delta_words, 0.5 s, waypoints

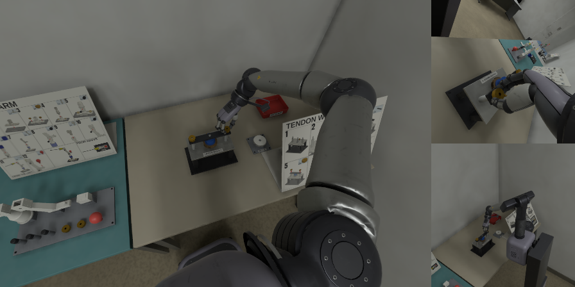R 43 571 432, 1 100 0, -85 1 -53, 18, tips 13 24 104, 20 55 106, 5 55 105, -8 34 53. Base. Head -24 57. Camera 743, 0 84 54, 100 0 0

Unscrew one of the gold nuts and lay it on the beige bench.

R left 1 ccw 73 close 15t501518494i498488496m500491496r500500497 B500500500 E500499
